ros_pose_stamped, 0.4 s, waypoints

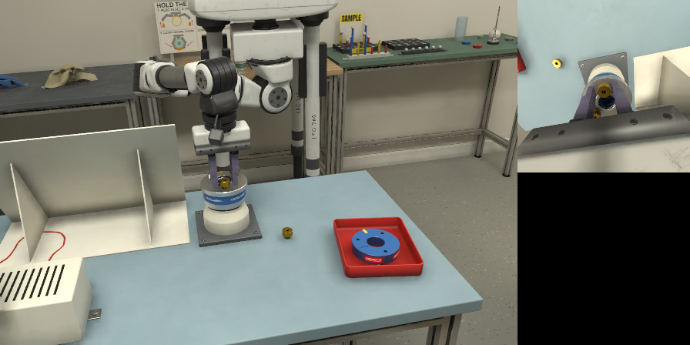R 687 -155 140, -1 0 -100, 12 -99 0, 31. Base. Camera 1557 -156 588, -89 7 -45, 10 99 -4
pose: {position: {x: 0.6874, y: -0.1554, z: 0.1402}, orientation: {x: 0.998, y: 0.059, z: -0.003, w: 0.000}}
gripper: {position: 0.0307}
base: {forward: 0.0000, left: 0.0000, turn_left: 0.000}

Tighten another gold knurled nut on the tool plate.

pose: {position: {x: 0.6874, y: -0.1550, z: 0.1399}, orientation: {x: 0.868, y: 0.496, z: -0.001, w: -0.002}}
